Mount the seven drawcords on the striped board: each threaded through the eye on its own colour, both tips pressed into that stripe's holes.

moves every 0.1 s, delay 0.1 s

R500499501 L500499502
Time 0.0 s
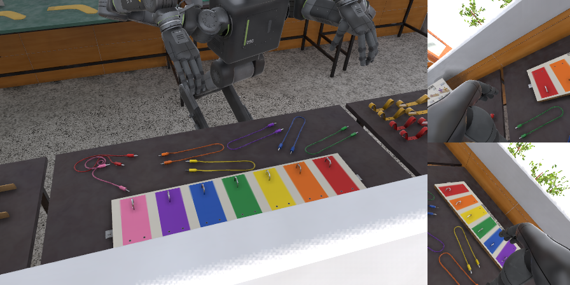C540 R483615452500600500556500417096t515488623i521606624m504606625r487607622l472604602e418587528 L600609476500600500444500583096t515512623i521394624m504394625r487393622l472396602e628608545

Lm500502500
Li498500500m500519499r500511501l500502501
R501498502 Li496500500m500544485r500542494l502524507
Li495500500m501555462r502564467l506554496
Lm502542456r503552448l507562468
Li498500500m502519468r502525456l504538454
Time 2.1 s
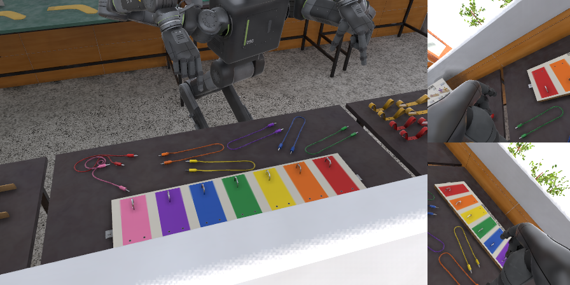C540 R484615453500600500556500417067t515491624i516601625m506544575r490540567l479539559e418587528 L600609476500600500444500583067t515509624i516398625m506456574r490460566l479461560e628608545

Rt500511499i500486492 Lt500489500i499512496
Rt500511493i500487485 Lt500489494i499513487
Rt500513485i501489485 Lt500488486i501514483
Rt500511484i501490491 Lt500489483i501511487
Rt501509489i502490497 Lt501492487i502510494
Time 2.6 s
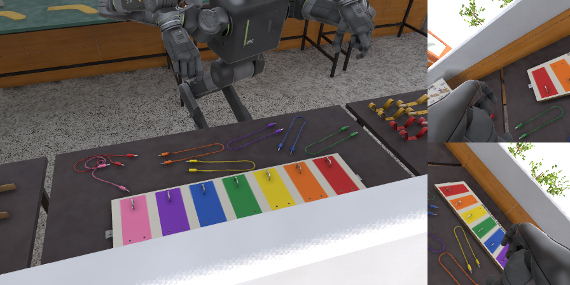C540 R484615453500600501556500417034t516512615i516578609m506544574r490540566l479539559e418587528 L600609476500600500444500583035t516489616i516421611m506456574r490460566l479461560e628608545

Rt501511495i501494499 Lt501489494i501510499
Rt502510498i501495499 Lt501489498i501505500
Rt500504499i500496500 Lt500495500i500505500
Lt500499500
Rt500499500 Lt500501500i500502500
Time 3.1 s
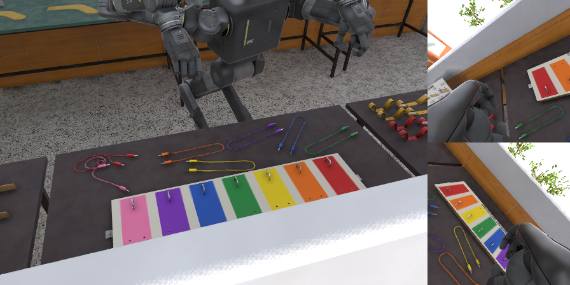C540 R484615453500600501556500417017t517524606i517568608m506544574r490540566l479539559e418587527 L600609476500600500444500583017t517476607i517432608m506456574r490460566l479461560e628608545

Rt500502500 Lt500499500
Rt501503500 Lt500500499i500501500
Rt500501499i500498499 Lt501497499i501504499m500500499r500500499l500500499
Rt500503499i501495498m500500498r500500498l500501499 Lt501497500i500500499m500500501r500499500l500499500
Rt500501500i500499500m501500500r500500499l500500501 Lt500497500i500502499m499500500r500500499
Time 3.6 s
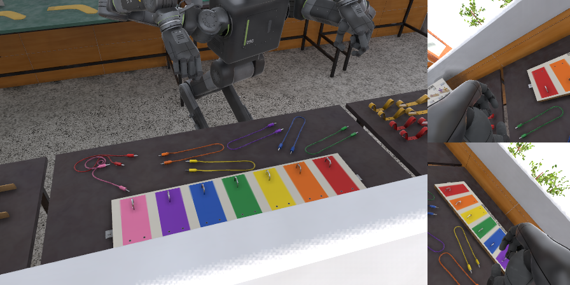C540 R484615453500600501556500417015t517525606i517567608m506543574r490540566l479539559e418587527 L600609476500600500444500583015t517475606i518435607m506456574r490460566l478461559e628608545

Rt500503499i500498499m500500499r500500499l500500499 Li499498500m500500501r500500501l501500501
Rt500500501i499503501m500500501r500500501l500500501
Li500498501
Rm500500501
Lr500500499
R501498502 L500498502
R501497503 L501498503
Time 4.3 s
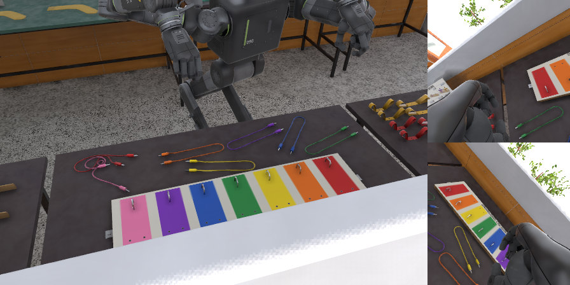C540 R484615453500600501556500417014t517527607i517567608m506543574r490540566l478539560e418587528 L600609476500600500444500583013t517473606i518433608m506457575r490460566l479461560e628608545

hold
L501498502
hold
hold
B500500498
B500497489
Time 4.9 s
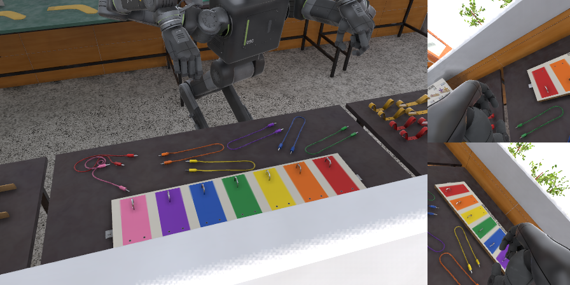C540 R484615453500600501556500417014t517527607i517567608m506543574r490540566l478539560e418587528 L600609476500600500444500583013t517473606i518433608m506457575r490460566l479461560e628608544

B500492473
B500487455
R497500500 B499483441
B499481435
B499481435
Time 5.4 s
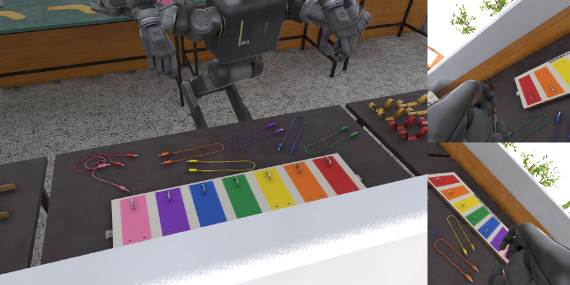C540 R463615457500600501545500411014t517527607i517567608m506543574r490540566l478539560e407587539 L582609466500600500455500589013t517473606i518433608m506457575r490460566l479461560e617608531

B499483440
B499487451
B500491467
B500496486
hold
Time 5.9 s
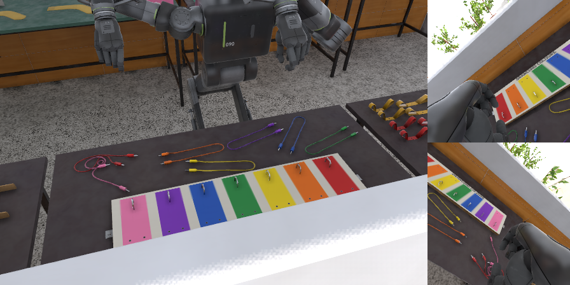C540 R430615469501600500527500404014t517527607i517567608m506543574r490540566l478539560e392587560 L548609455500600500473500596013t517473606i518433608m506457575r490460566l479461560e597608511

hold
hold
hold
hold
hold
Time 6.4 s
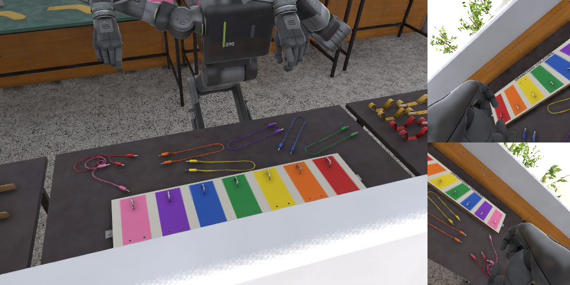C540 R430615469500600500527500404014t517527607i517567608m506543574r490540566l478539560e392587561 L548609455500600500473500596013t517473606i518433608m506457575r490460566l479461560e596608511

hold
hold
R501499501
R501500500500500499500
R501503497500501498500
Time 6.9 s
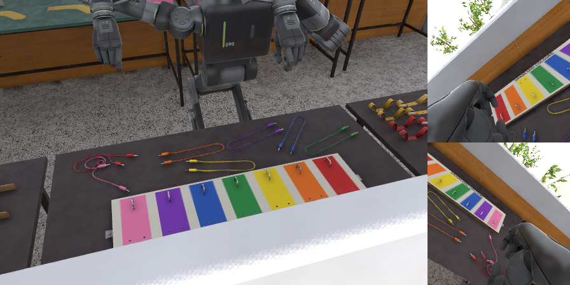C540 R430615469500600500527500404014t517527607i517567608m506543574r490540566l478539560e392587561 L548609455500600500473500596013t517473606i518433608m506457575r490460566l479461560e596608511

R501506494500502497500e496511493
R502510491501502496500e495515489
R504514488501503494500e495517486
R506517484501504493500e495519483
R509520481501504492500e495523479
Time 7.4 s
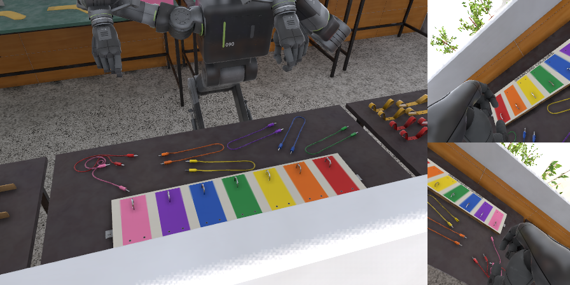C540 R431620464508600502523500403014t517527607i517567608m506543574r490540566l478539560e390594555 L548609455500600500473500596013t517473606i518433608m506457575r490460566l479461560e596608511

R513524479501504491500e496527476
R517528477502504490500e498530472
R522530474503504489500e500531470
R527531473503504489500e503532466
R534534472504503490500
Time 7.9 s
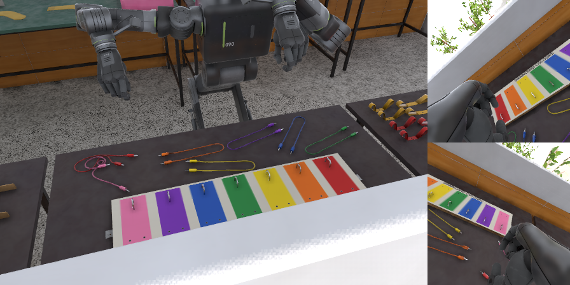C540 R439632454523597504517500401014t517527607i517567608m506543574r490540566l478539560e389606544 L548609455500600500473500596013t517473606i518433608m506457575r490460566l479461560e596608511

R542534472504503490500
R550535473504502490500e516533458
R558534474504502491500e520530458
R566532476503501492500e526528455
R573531479503500493500e532528454
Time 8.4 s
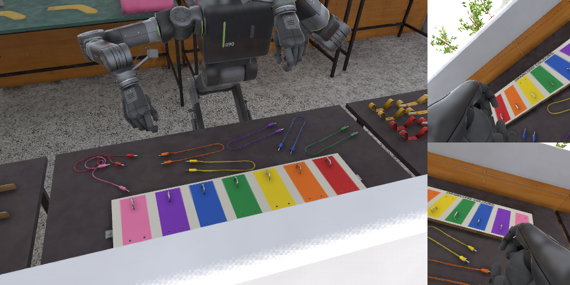C540 R461650440540591511513506401014t517527607i517567608m506543574r490540566l478539560e396623523 L548609455500600500473500596013t517473606i518433608m506457575r490460566l479461560e596608511

R580528483503498493500e537527455
R584524488503498494500e542522456
R589520494502497495500e547519457
R592516500500496496500e551514460
R595513507499495497500e555511463
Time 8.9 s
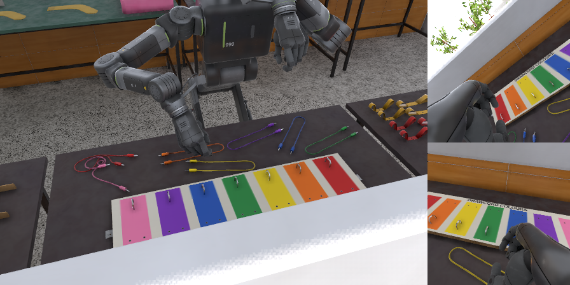C540 R506665433550585519518511402014t517527607i517567608m506543574r490540566l478539560e421636497 L548609455500600500473500596013t517473606i518433608m506457575r490460566l479461560e596608511

R594509513498495498500e557507467
R592506519497494498500e558503471
R590503524496494498500e559500476
R586500529495493499500e559497480
R581498533494493499500e558494485
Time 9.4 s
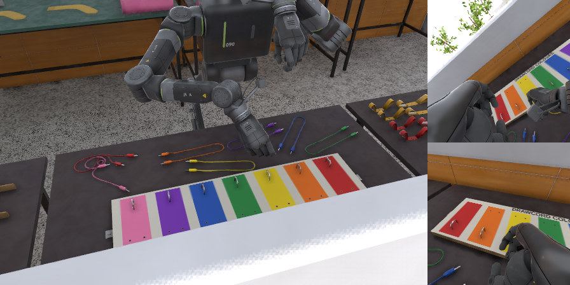C540 R548669440551584521528507404014t517527607i517567608m506543574r490540566l478539560e444638485 L548609455500600500473500596013t517473606i518433608m506457575r490460566l479461560e596607511

R575498536494493499500e556492489
R570496539493493498500e554491493
R563496540493493498500e550491497
R557496540493493498500e547490500
R549496538494493499500e542490502
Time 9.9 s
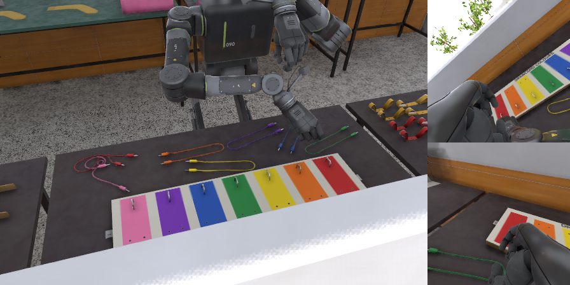C540 R585669458550585518540497408014t517527607i517567608m506543574r490540566l478539560e472634480 L548609455500600500473500596013t517473606i518433608m506457575r490460566l479461560e596607511

R543496536494494499500e538491503
R537497533494494499500e534492504
R531497529495495498500e528493505
R525497526496496498500e523494505
R518497521496496499500e518495505
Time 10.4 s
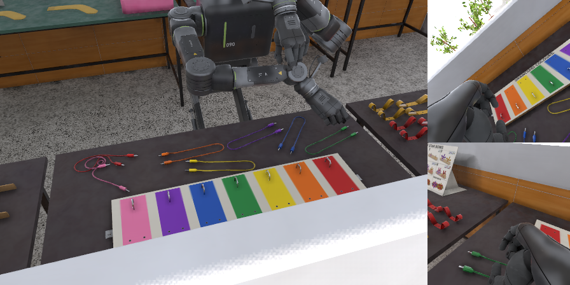C540 R606668475550585515549487414014t517527607i517567608m506543574r490540566l478539560e490629482 L548609455500600500473500596013t517473606i518433608m506457575r490460566l479461560e596608511

R513498516e513496504
R508498510498498499500e508498503 L499499501
R504499506
hold
hold
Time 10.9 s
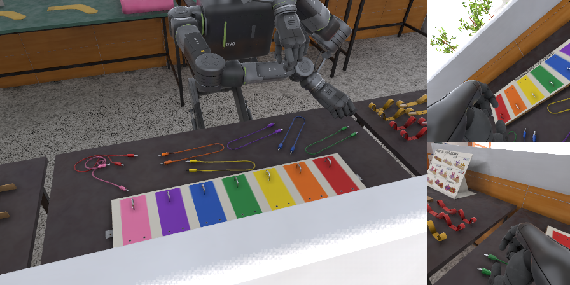C540 R612667483550585514553482417014t517527607i517567608m506543574r490540566l478539560e496627484 L548609455500600500473500596013t517473606i518433608m506457575r490460566l479461560e596607511

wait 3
R498499500
R497499500
hold
R499499501
hold
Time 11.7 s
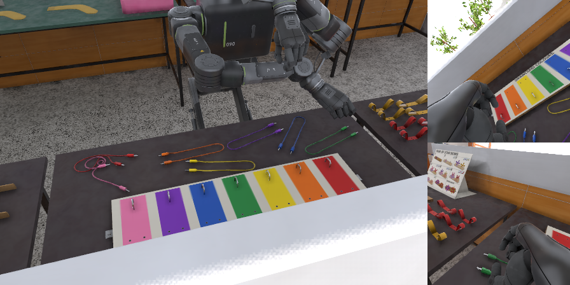C540 R612667482551585514553482417014t517527607i517567608m506543574r490540566l478539560e496627484 L548609455500600500473500596013t517473606i518433608m506457575r490460566l479461560e596607511

hold
R500513502 L512504505501499498500e513499503
R500526502 L525510510501498497500e529497508
R500532502500500501500 L539516514502497495500e545494516
R500525502 L546518517502497495500e551490522
R500515502500500500500 L550520518503497494500e552488527
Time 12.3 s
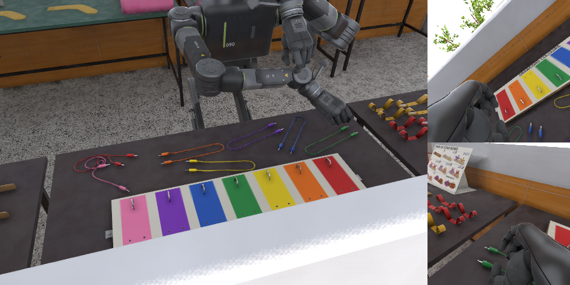C540 R612676483550585514553483417014t517527607i517567608m506543574r490540566l478539560e496633485 L557613458504600501471500596013t517473606i518433608m506457575r490460566l479461560e606606514

L550520518503497494500e548485530
L550520518503497493500e544484533
L550521519503496493500e540484535
L550521518503496494500e536489535
L550520518503497494500e533500533
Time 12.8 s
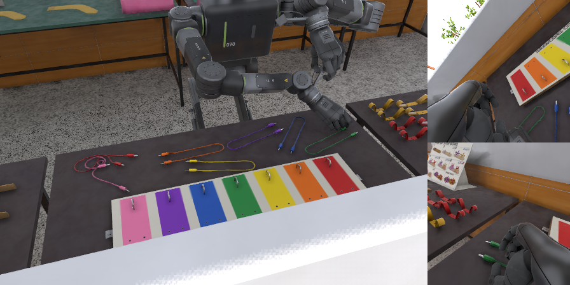C540 R612680483550585514553483417014t517527607i517567608m506543574r490540566l478539560e496635486 L583624468515599507465499594013t517473606i518433608m506457575r490460566l479461560e630599530

L550521518503497494500e528509529
L549521518503496493500
L549521518503496493500
L550521518503497493500
L550521518503497493500
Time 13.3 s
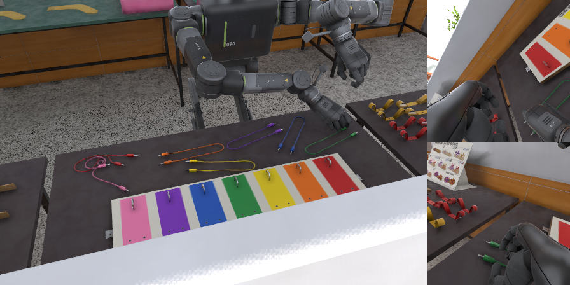C540 R612680483550585514553483417014t517527607i517567608m506543574r490540566l478539560e496635486 L612636478526596513459498591013t517473606i518433608m506457575r490460566l479461560e646604550

L549520517503496493500e518511531
L549520518503496493500e516509532
L550520518503497493500e514509532
L550520518503497493500e513512532
L550521518503496494500e511511531
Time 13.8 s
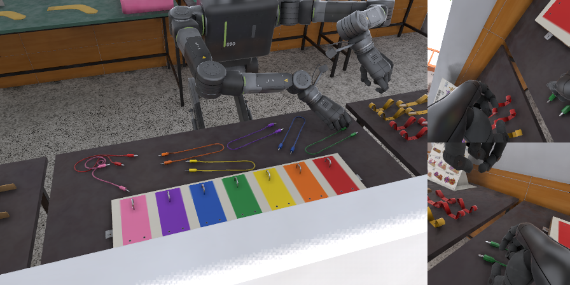C540 R612680483550585514553483417014t517527607i517567608m506543574r490540566l478539560e496635486 L635646486534592520454498589013t517473606i518433608m506457575r490460566l479461560e653608563

L549521518502496494500e508512528
L550521518502496493500
L547519517502497493500
L543517515502497494500
L533513512502498495500
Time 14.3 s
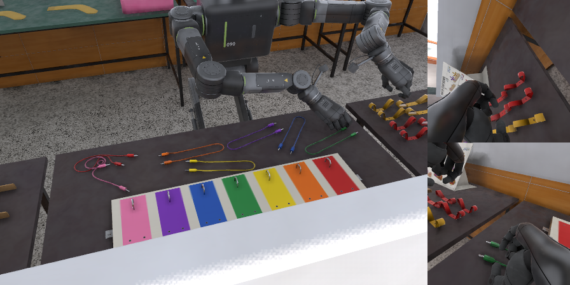C540 R612680483550585514553483417014t517527607i517567608m506543574r490540566l478539560e496635486 L661657496543587527448499586013t517473606i518433608m506457575r490460566l479461560e657614577

L523509509
L511503505
L503500502500500499500
hold
hold
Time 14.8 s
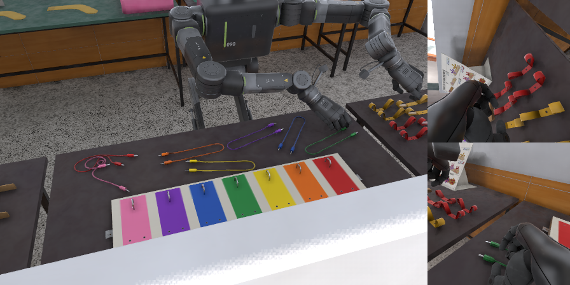C540 R612680483550585514553483417014t517527607i517567608m506543574r490540566l478539560e496635486 L672661500546584529447500585013t517473606i518433608m506457575r490460566l479461560e658616582

hold
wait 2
L497498500
hold
L497498500
hold
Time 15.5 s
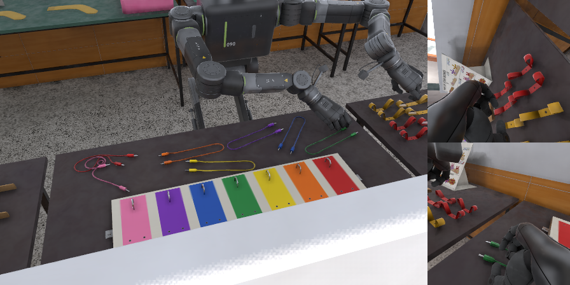C540 R612680483550585514553483417014t517527607i517567608m506543574r490540566l478539560e496635486 L671661499546584529447500585013t517473606i518433608m506457575r490460566l479461560e658616582

hold
hold
R508504501t500501500i500499500e509509506
R515509501t501504499i501496499m500500499r500500499l501500499e516517511
R515513502t500502500i500498500m500500501r500499500l501500500
R507513501t501504499i501496499m500500499r500500499
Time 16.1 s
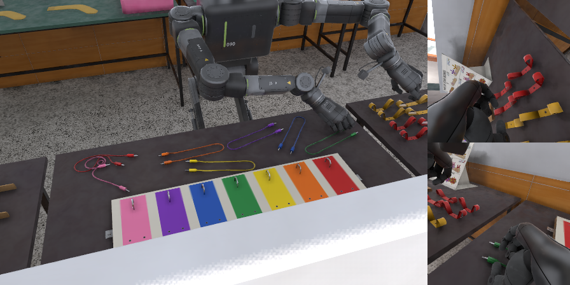C540 R616682483550586514553483417011t517529606i518565608m506543574r490540566l479539559e499638488 L671661499546584529447500585013t517473606i518433608m506457575r490460566l479461560e658616582

R502513501t501507497i501493497m500500497r500500497l500500498
R499512501t500499500i500499500m500501500r500501500l500500501
R499507500t500502499i500497499m500500499r500500499l500500499
Rt499496502i499504502m500500502r500500502l500500501
Rt498496502m500500502
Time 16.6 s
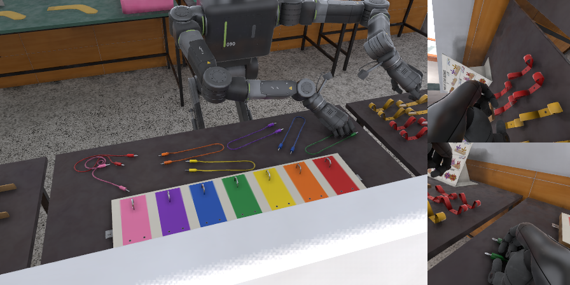C540 R617687483550585514553483417005t519533605i518561607m506544572r490540565l479539559e501642490 L671661499546584529447500585013t517473606i518433608m506457575r490460566l479461560e658616582

R499502501t498495502
Rt498495502i500501500
R499501502t497495502
R499499502t497495502
R499498502t497495502
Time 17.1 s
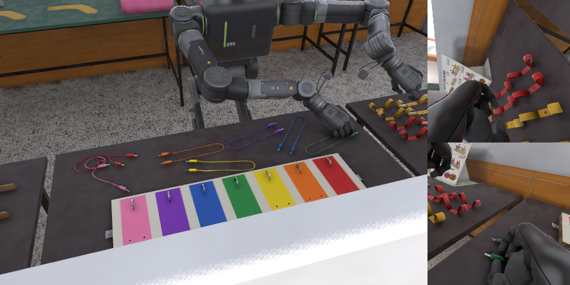C540 R618687483550586515553484417009t518530606i518564608m506544574r490540566l479539559e501642490 L671661499546584529447500585013t517473606i518433608m506457575r490460566l479461560e658616582

hold
hold
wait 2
Rt500503499i501495500
Rt500504499i500495500
Ri500495500
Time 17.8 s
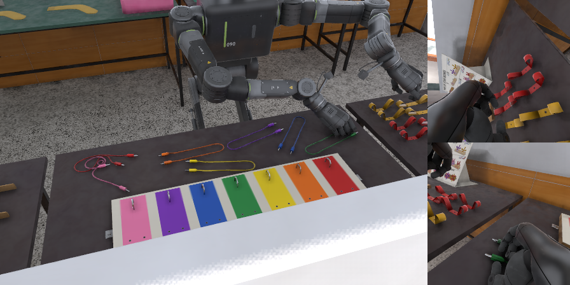C540 R618687483550585514553483417009t517529607i518562608m506544574r490540566l479539559e501642490 L671661499546584529447500585013t517473606i518433608m506457575r490460566l479461560e658616582

Rt500504500i500495500
Ri501495500
Rt500503500i501495500
Rt500503500i501495500
Rt500499500i500499500
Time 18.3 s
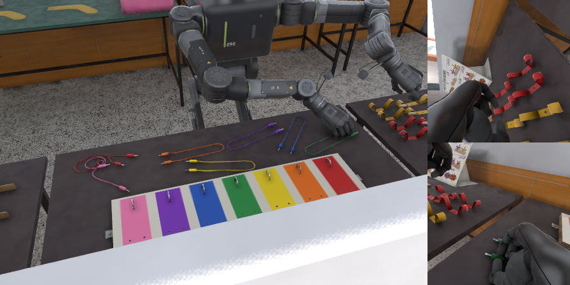C540 R618687483550586514553483417001t518534607i519556608m506544574r490540566l479539559e501642490 L671661499546584529447500585013t517473606i518433608m506457575r490460566l479461560e658616582

Rt500501498i500498498m500500499r500500499
Rt500504497i500496496m500500497r500500497l500500497
Rl501500497
Ri501495498m500500497r500500497
Rt500502499i501496499m500500497r500500497l501501498
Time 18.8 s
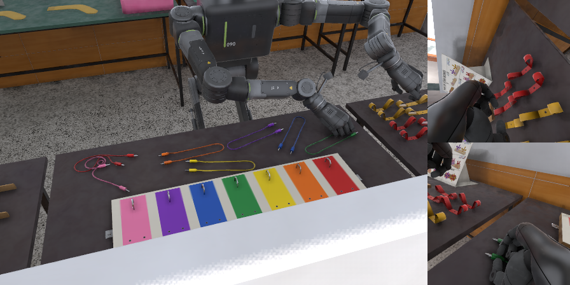C540 R618687483550585514553483417000t518534606i519555608m506544572r490540563l479539557e501642490 L671661499546584529447500585013t517473606i518433608m506457575r490460566l479461560e658616582

Rm500500497l500500498
Rm500500497r500501497l500501498
Rm500500497
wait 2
R499498501
R499496501
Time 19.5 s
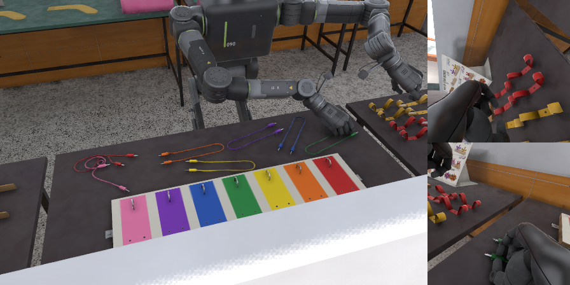C540 R618687483550585514553483417000t518534606i519555609m507544567r490541560l479541554e501642490 L671661499546584529447500585013t517473606i518433608m506457575r490460566l479461560e658616582

hold
R498495500
R498491500
R499486500
R498479500
